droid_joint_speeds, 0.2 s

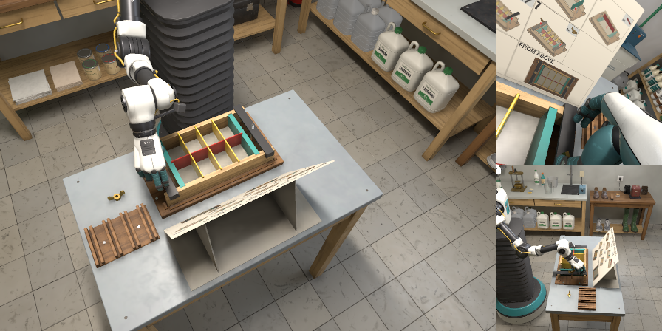R joints 36 25 74 12 -75 16, 590 -450 103, -1 2 -100, 92 -39 -1, 53, tips 24 9 125, 24 77 125, 6 77 126, -10 41 66, -22 39 59. Torso joints 391. Base. Camera 1154 -610 970, -43 36 -83, 60 80 4

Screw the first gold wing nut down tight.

[-0.05, 0.06, 0.05, 0.06, -0.01, 0.01, 0.62, -0.010, 0.014, -0.005, 0.000, 0.000, 0.000, 0.000, 0.000, 0.000, 0.000, 0.000, 0.000, 0.000, 0.000, 0.000, 0.000, 0.000, 0.000, 0.00]
